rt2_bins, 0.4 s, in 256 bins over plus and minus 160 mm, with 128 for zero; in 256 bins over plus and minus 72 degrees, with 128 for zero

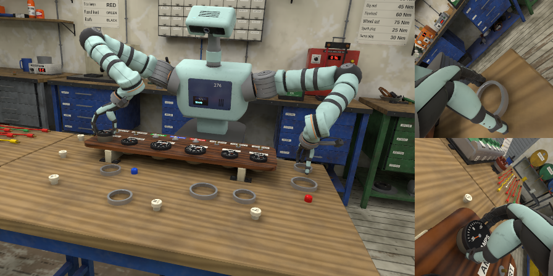R 431 -317 90, 0 0 -100, 9 -100 0, 50, tips 13 8 104, 21 72 105, 5 71 105. L 331 393 13, 0 1 -100, 99 15 0, 80, tips 13 7 104, 20 -85 105, 6 -86 105. Base. Camera 1295 215 390, -94 -17 -30, -20 98 6

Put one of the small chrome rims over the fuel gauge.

0 129 128 115 128 128 128 142 128 128 128 128 128 128 128 128 128 129 128 127 128 128 128 3 128 128 128 128 128 128 128 128 128 128 128 128
